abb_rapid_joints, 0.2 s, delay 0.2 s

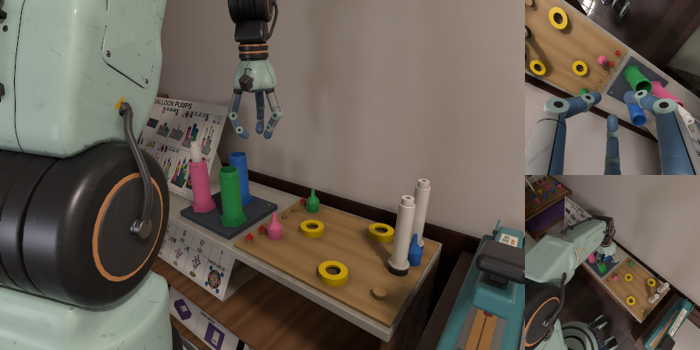R joints -39 16 100 -5 58 -63, 363 298 260, -1 1 -100, -25 97 1, 38, tips 0 -27 146, 23 14 146, -23 13 147. Torso joints 284. Base. Camera -22 -268 448, 52 75 -40, 81 -59 -5
MoveAbsJ [-39.3,16.2,100.2,-4.7,58.0,-63.1], vmax, fine, tool0;
g_MoveTo 38.1;
Set_thumb [0.0,-27.1,146.1];
Set_index [23.4,14.1,146.4];
Set_middle [-23.1,13.4,146.5];
Set_torso [283.8];
Set_base [0.0,0.0,0.0];

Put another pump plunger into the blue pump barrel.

MoveAbsJ [-26.7,13.1,104.3,-3.8,56.2,-76.0], vmax, fine, tool0;
g_MoveTo 38.2;
Set_thumb [0.0,-26.6,146.2];
Set_index [23.1,14.0,146.4];
Set_middle [-23.6,13.5,146.6];
Set_base [-0.2,-0.1,0.0];
